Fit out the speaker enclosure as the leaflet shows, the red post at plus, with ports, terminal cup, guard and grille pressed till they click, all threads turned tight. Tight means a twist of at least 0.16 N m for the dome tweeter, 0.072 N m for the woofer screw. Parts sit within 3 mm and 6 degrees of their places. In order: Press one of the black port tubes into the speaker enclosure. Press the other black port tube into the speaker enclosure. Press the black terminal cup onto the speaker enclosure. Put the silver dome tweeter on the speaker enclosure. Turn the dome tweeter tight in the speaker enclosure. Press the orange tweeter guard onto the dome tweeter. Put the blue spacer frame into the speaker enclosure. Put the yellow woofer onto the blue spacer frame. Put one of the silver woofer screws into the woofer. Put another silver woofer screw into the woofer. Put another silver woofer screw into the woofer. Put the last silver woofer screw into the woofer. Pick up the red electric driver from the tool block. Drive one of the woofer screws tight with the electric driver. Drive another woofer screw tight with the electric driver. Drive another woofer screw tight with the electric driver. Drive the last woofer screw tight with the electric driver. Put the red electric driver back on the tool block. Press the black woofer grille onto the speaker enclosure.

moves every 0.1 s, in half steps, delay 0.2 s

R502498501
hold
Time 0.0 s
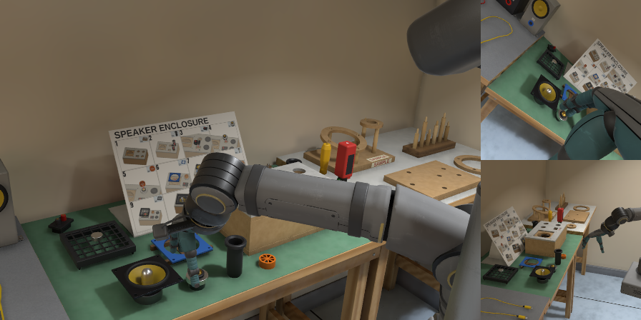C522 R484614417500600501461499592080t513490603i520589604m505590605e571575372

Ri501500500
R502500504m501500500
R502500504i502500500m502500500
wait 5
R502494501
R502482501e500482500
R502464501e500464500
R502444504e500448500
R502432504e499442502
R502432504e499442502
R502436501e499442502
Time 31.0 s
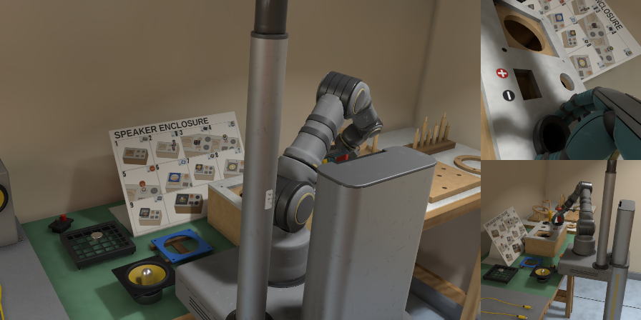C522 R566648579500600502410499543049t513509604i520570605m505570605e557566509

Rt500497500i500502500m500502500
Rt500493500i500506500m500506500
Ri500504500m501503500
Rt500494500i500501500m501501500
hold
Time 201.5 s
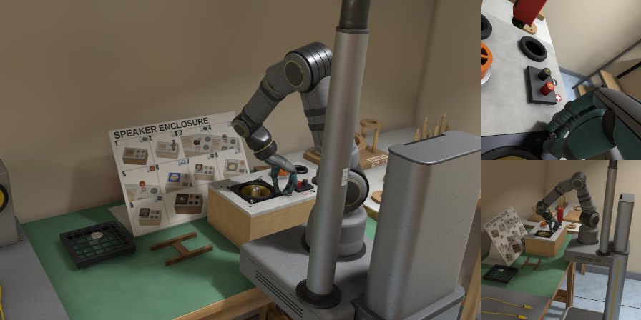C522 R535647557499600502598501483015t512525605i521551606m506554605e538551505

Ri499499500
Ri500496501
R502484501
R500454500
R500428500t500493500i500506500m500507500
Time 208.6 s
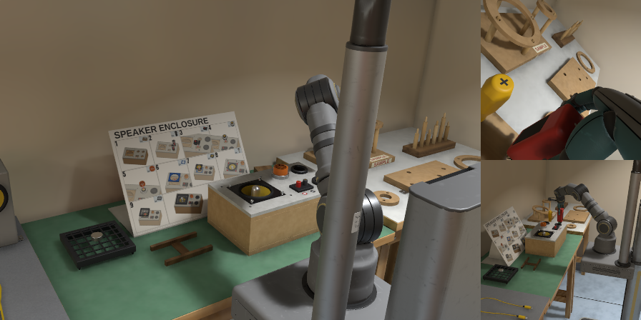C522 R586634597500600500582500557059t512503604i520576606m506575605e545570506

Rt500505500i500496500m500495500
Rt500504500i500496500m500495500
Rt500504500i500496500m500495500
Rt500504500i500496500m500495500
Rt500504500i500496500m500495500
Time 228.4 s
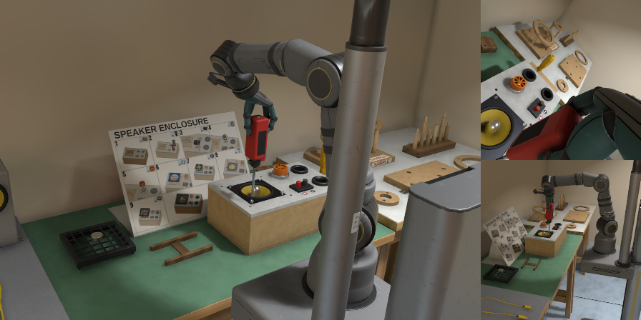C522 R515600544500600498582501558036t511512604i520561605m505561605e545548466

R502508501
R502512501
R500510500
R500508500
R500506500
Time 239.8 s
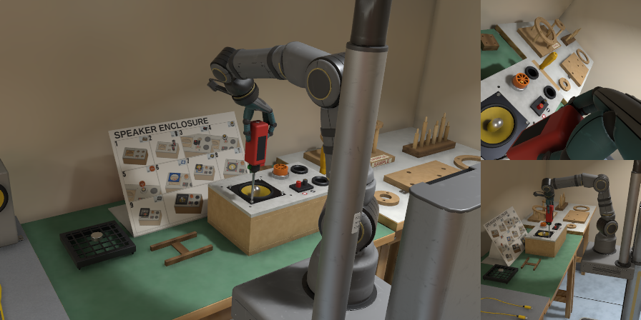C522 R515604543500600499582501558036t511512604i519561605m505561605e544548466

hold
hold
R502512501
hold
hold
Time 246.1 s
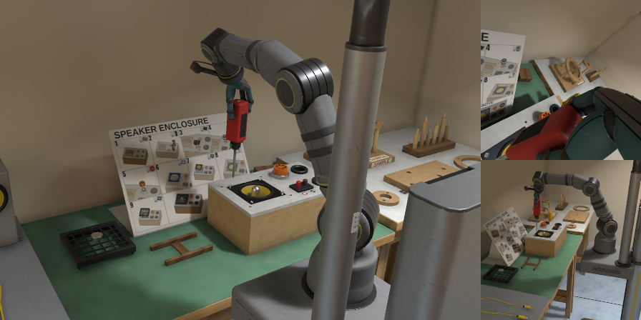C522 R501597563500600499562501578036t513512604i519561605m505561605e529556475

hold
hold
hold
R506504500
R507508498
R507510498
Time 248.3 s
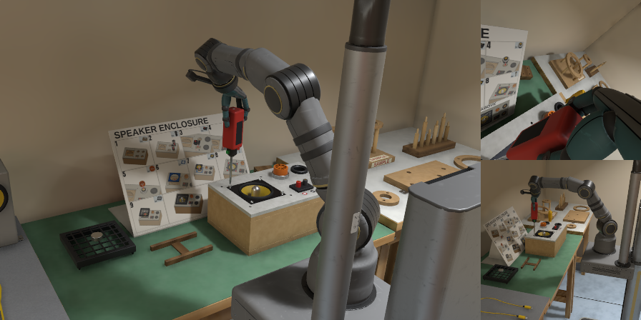C522 R500601565500600499564500577036t511512605i519561605m505562605e527557477

R502500501
R500506503
R500508503
R500508500
R500506500
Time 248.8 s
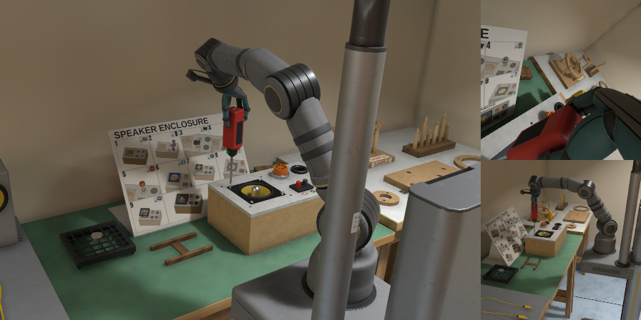C522 R500602565500600499564500577036t511512605i519561605m505562605e527557477

hold
R502502501
hold
hold
R502496501
R502492501
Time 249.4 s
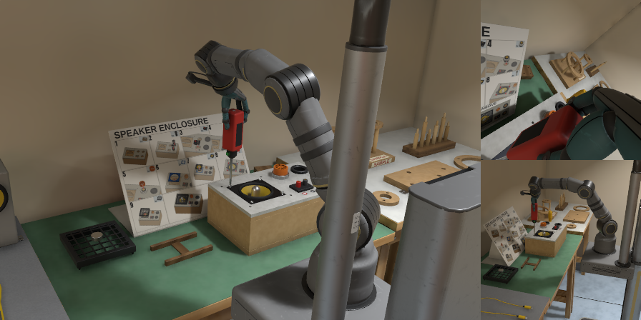C522 R500603565500600499564500577036t511512605i519561605m505562605e527557477

R502486501
R502484501
R501486498
hold
hold
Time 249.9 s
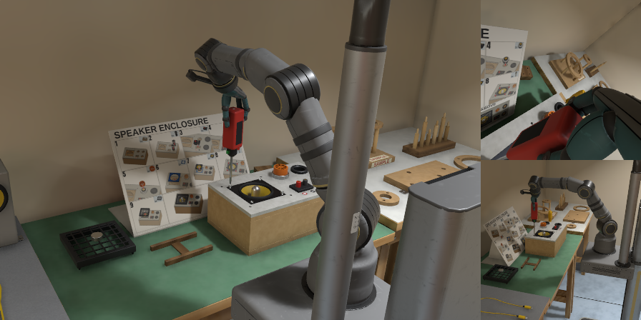C522 R500601565500600499564500576036t511512605i519561605m505562605e527557477

R502496501
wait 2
R503502503
R506508502
R506510502t503527493
R504510501
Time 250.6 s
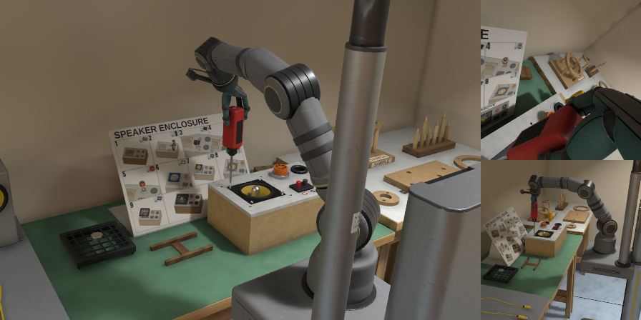C522 R500601565500600499564500577036t511512605i519561605m505562605e527557477

R503506500
R500506500
hold
hold
hold
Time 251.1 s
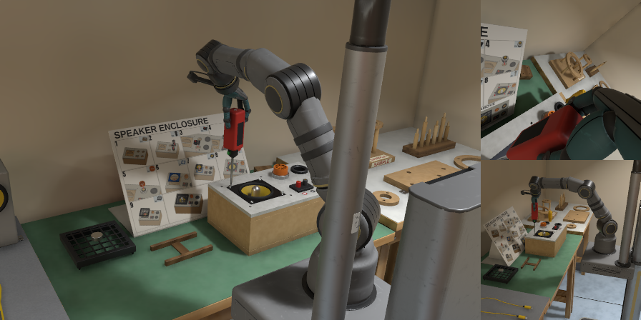C522 R501602565500600499564500577036t512512605i519561605m505562605e527557477

hold
R502500501
R502496501
R502490501
R502488501
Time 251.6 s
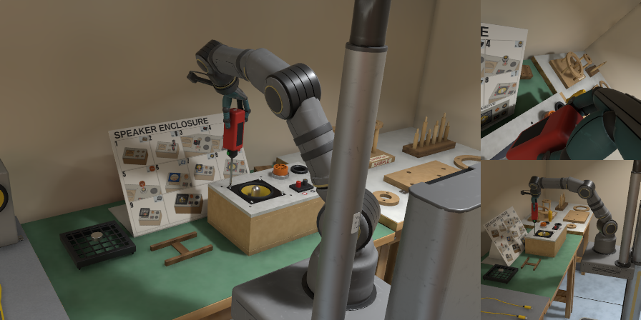C522 R501602565500600499564501577036t512512605i519561605m505562605e527557477

R502486501
hold
hold
hold
R498504499
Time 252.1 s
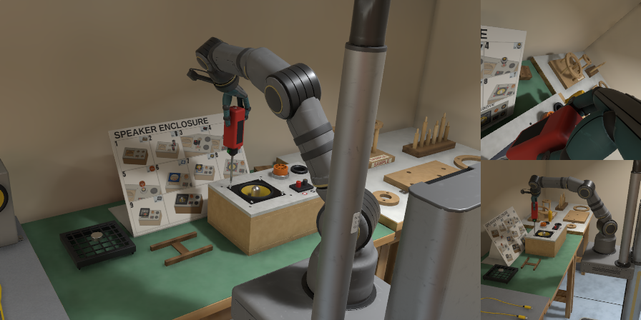C522 R501601565500600499564500577036t512512605i519561605m505562605e527557477

R496508499
R496510499
R497508500
R500506500
hold
R503502500
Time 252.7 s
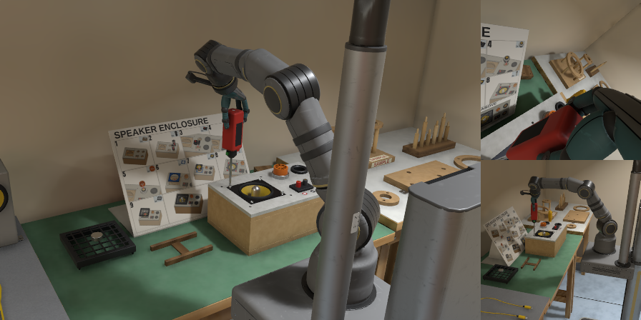C522 R500603565500600499564500577036t512512605i519561605m505562605e527557477

R502502501
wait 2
R500506500
R500508500
R500512500
R502514501
R500514503
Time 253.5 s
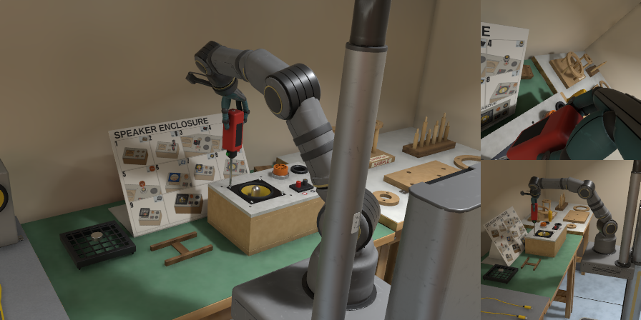C522 R500603565500600500564500577036t512512604i519561605m505561605e527557477

hold
hold
hold
hold
hold
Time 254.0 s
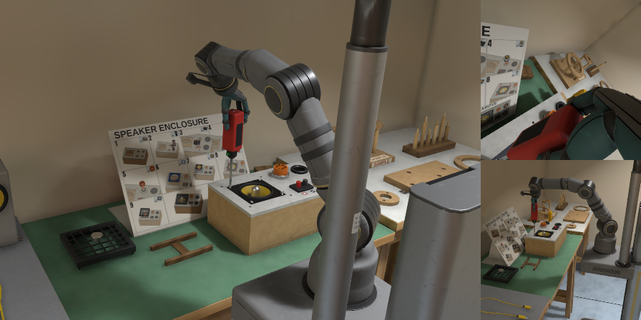C522 R500603565500600500564500577036t512512604i519561605m505561605e527557477

hold
hold
hold
R499512502
hold
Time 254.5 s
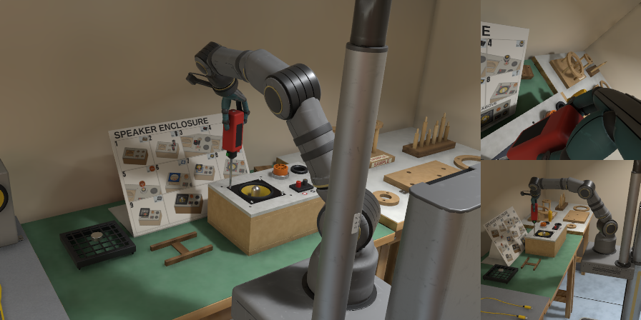C522 R500604565500600500564500577036t512512604i519561605m505561605e527557477

hold
R502512501
hold
R502512501
hold
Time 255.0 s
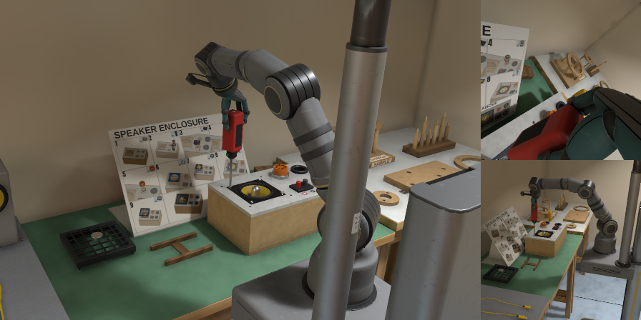C522 R500604565500600500564500577036t512512604i519561605m505561605e527557477

hold
R499512502
hold
hold
R500512503
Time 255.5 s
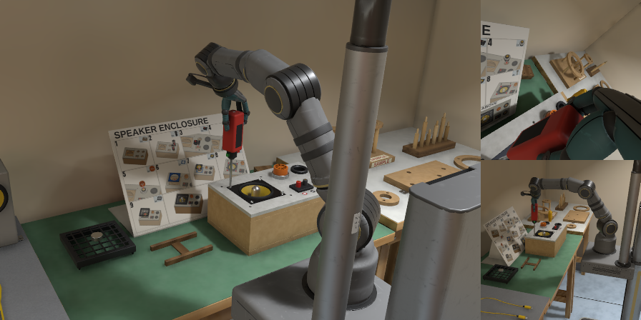C522 R500604565500600500564500577036t512512604i519561605m505561605e527557477

hold
hold
hold
hold
hold
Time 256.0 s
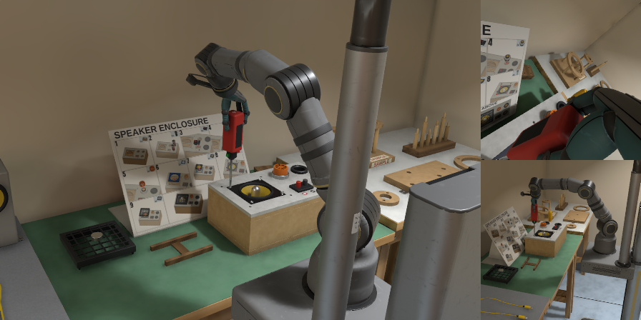C522 R500604565500600500564500577036t512512604i519561605m505561605e527557477

hold
hold
R502510501
hold
R502510501t510527494m499486496
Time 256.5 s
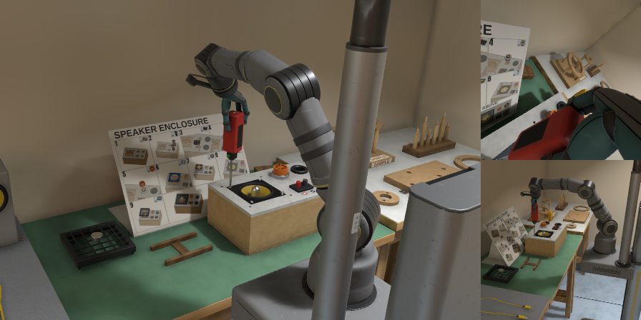C522 R500604565500600500564500577036t506513604i520560605m505563605e527557477

hold
Rt516527494i498491498m498485496
Rt519528494i498492498
Rt521528494
R504510501t522528494
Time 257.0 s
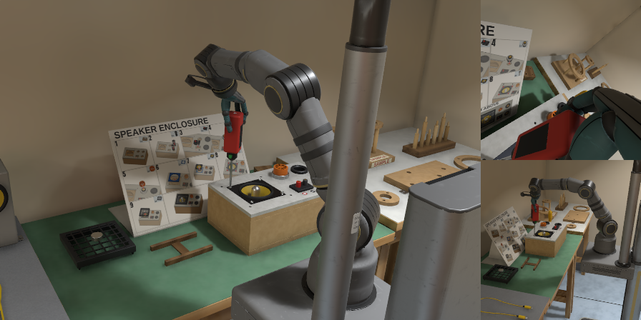C522 R500605565500600500563500578035t500513603i520557605m506563605e527557476

Rt523528493
hold
hold
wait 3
Rt522528494i498491498m498484495
hold
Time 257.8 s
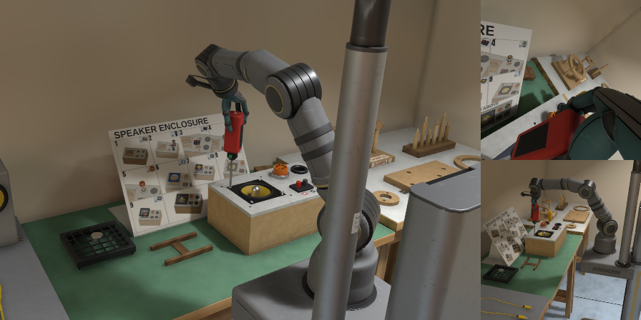C522 R500605565500600500562500578035t502512603i520558605m506563605e527557476

hold
R502502501497498500500
R500496503497488500500
R500494503498472499500
R500494503500462500500
R500494503500454500500
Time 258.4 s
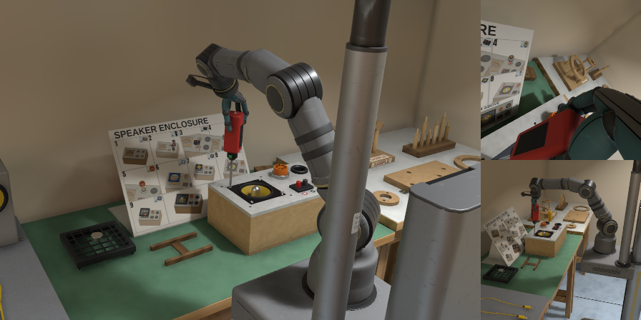C522 R500604565501600499558500581036t504512604i519558605m506563605e529556475

R500494503499452502500t517529493i498489497m499486496
R500494503500452500500
R499494502500454500500
R499494502500458500500
R499494502500464500500
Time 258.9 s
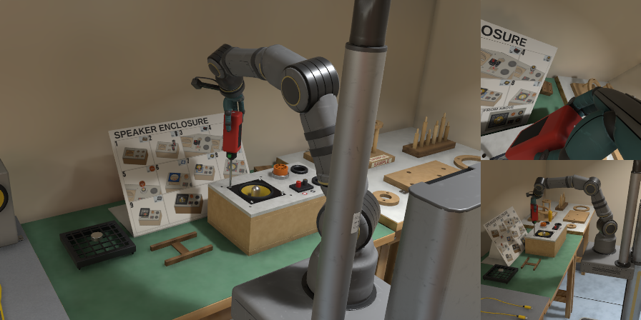C522 R500604565501600500525500597036t518512605i518561606m504560605e536552473

R500492500499474502500t504527493m500489496
R500490500t501527493i500486496m500490496
Rt498526493
hold
Rt495526494
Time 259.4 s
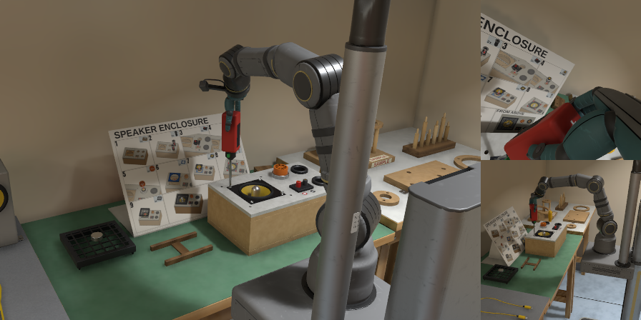C522 R499603565501600499507501600034t524513604i518562605m504559605e540550472

Rt493526494
hold
Rt493526494
R508486499502506501500
R521468497502516501500
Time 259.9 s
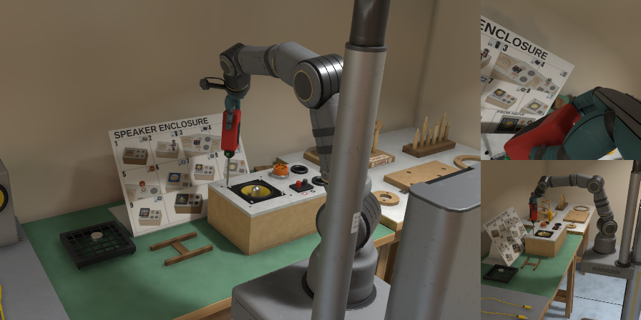C522 R499603565501600499507501600035t520513605i519562605m504560605e540550472

R535454493502530501500t497527493i500486497
R548452491502542501500
R556458491500552500500
R562466490500556500500
R565474490500558500500
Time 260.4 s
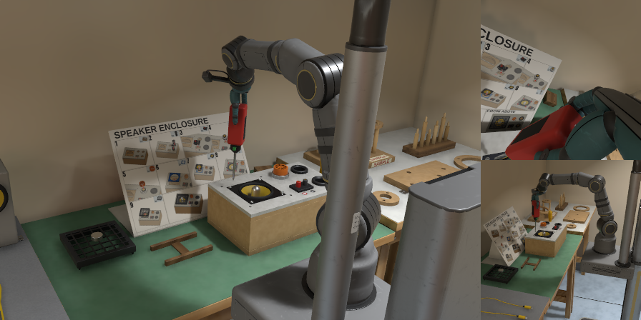C522 R505597564500600500524500597036t514513605i520561605m504561605e542550470

R565480490500556500500t499526493i499487497m500487496
R565488490500556500500
R563496489498556499500
R563504489498558499500
R563510489498558499500
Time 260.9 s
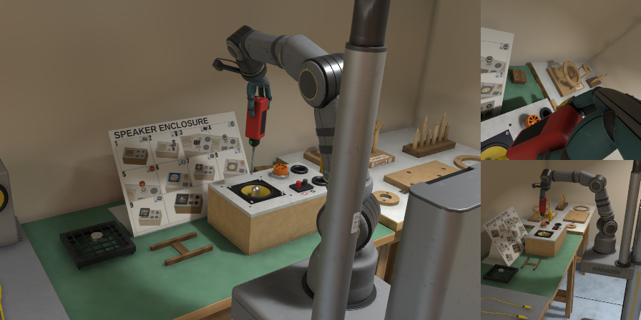C522 R519593562499600500563500578036t511512605i520561605m505562605e542550470

R563514489498558499500
R565516490498556499500
R559522490498552499500
R549530493500542497500
R534532495500530497500
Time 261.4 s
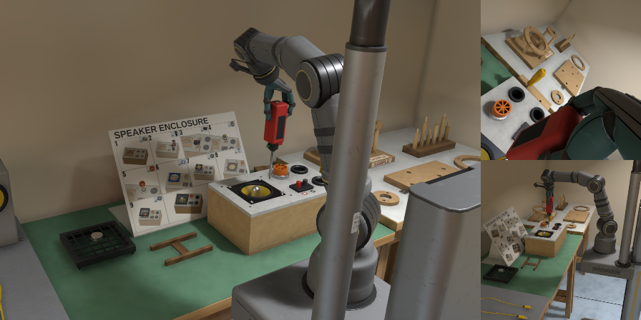C522 R531595559500600499587501550036t511512605i520561605m505562605e540551472

R518522497t503527493
hold
R503500500500502500500
hold
hold
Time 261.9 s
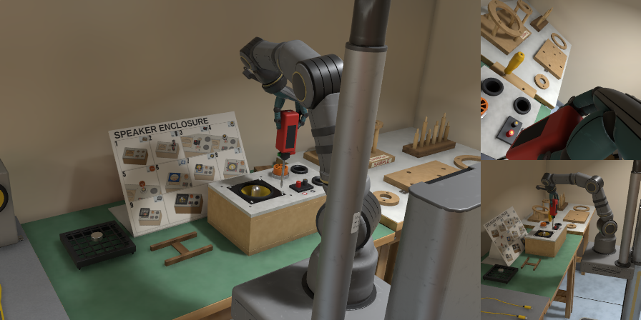C522 R536600558501600499594499534036t511512605i520561605m505562605e539551474

R504502498497500500500
R505508497
R505510497496500499500
R503510500
R500508500
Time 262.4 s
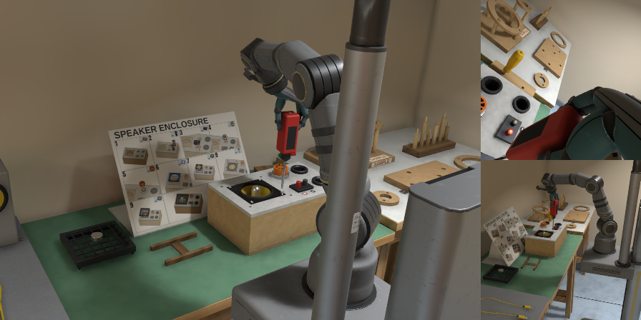C522 R537602558501600498594500534036t511512605i520561605m505562605e539551474

R500506500
R500506500
hold
R502502501
Rt504527493
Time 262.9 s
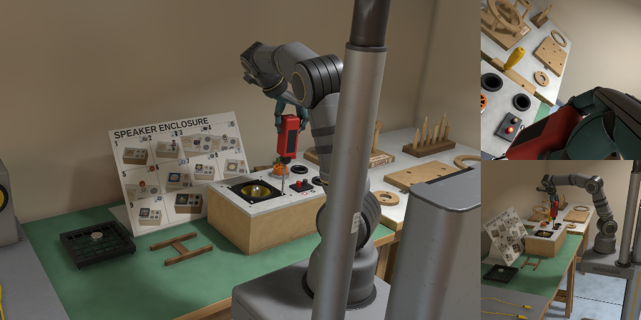C522 R537603558501600497594500534036t511512605i520561605m505562605e539551474

hold
hold
hold
R500502500
R500506500
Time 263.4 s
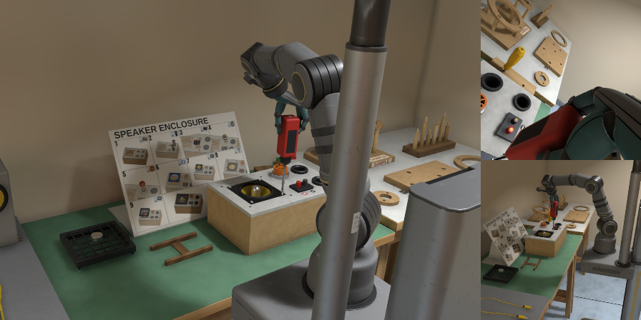C522 R537603558501600497594500534036t513512605i520561605m505562605e539551474

R500510500
R502512501
hold
hold
hold
R499510502
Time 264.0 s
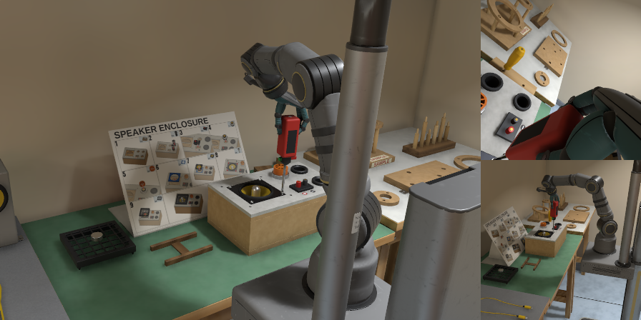C522 R537604558501600498594500534036t513512605i520561605m505562605e539551474

hold
hold
R499510502
hold
hold
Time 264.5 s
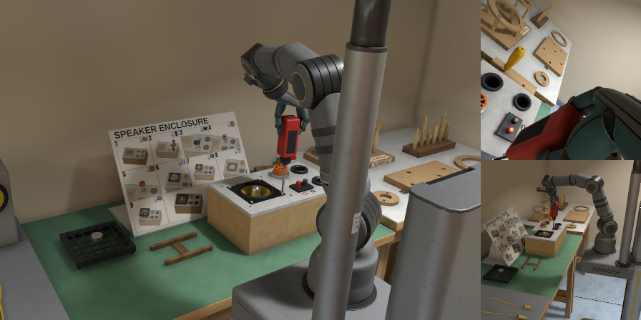C522 R537604558501600498594500534036t513512605i520561605m505562605e539551474

hold
R500510503
Rt501527493m500487495
hold
R499510502
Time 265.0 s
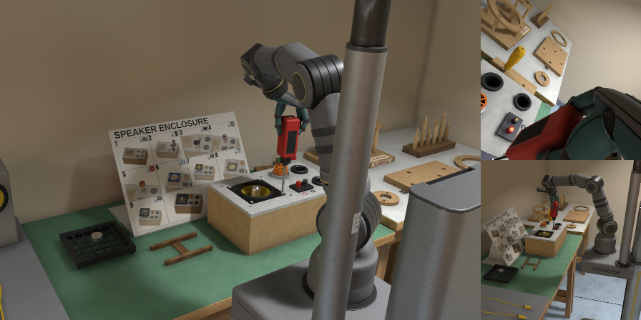C522 R537604558501600498594500534036t513512605i520561605m505562605e539551474

hold
hold
hold
hold
hold
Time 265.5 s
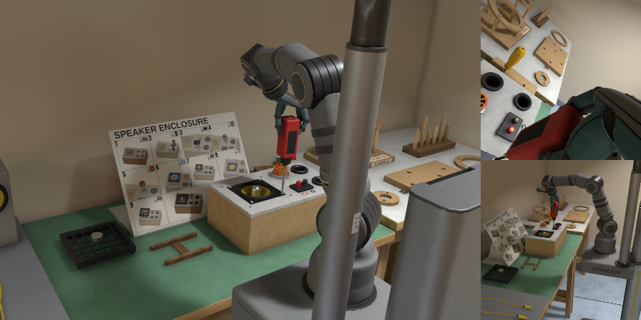C522 R537604558501600498594500534036t511512604i520560605m505562605e539551474

hold
R502510501
Rt504527494
hold
hold
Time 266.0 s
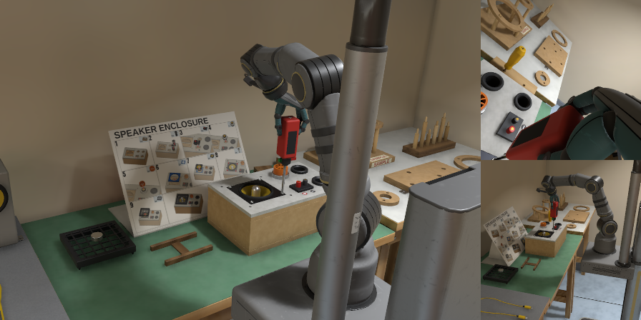C522 R537604558501600498594500534036t511512604i520560605m505562605e539551474

hold
hold
hold
hold
R499510502
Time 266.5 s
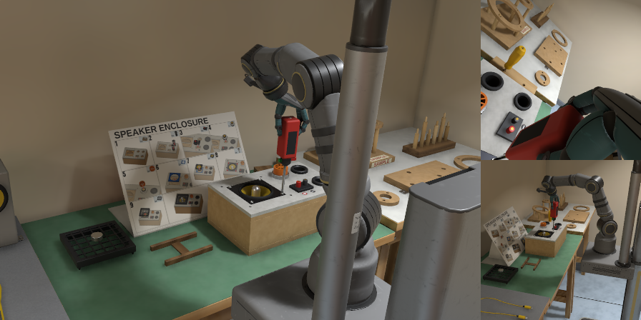C522 R537604558501600498594500534036t512512604i520560605m505562605e539551474

hold
hold
hold
hold
Rt508527494i498489498m499486496
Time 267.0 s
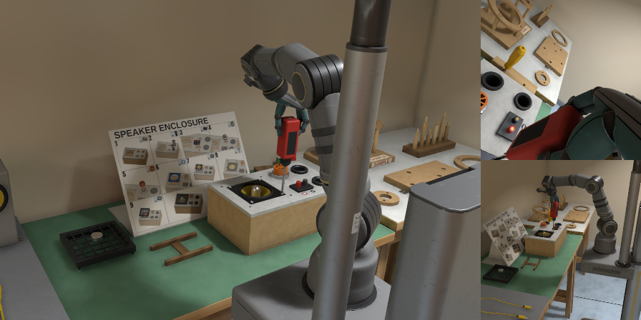C522 R537605558501600498594500534036t509512604i520560605m505562605e539551474

hold
Rt513528494i498491498
hold
Rt517528493
Rt519528493m498485495
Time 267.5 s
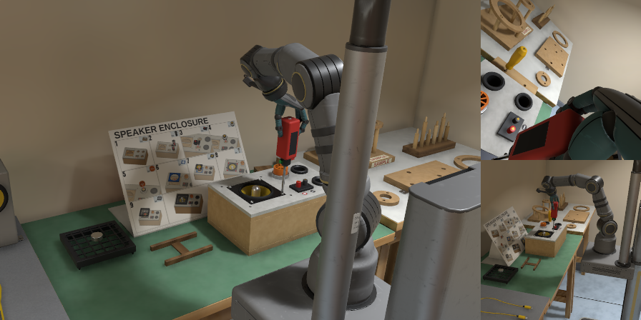C522 R537605558502600498593499536035t502512604i520557605m506562605e539551474

Rt520529493i498492498
hold
R502508501t521529493
hold
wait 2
R500502503499498502500
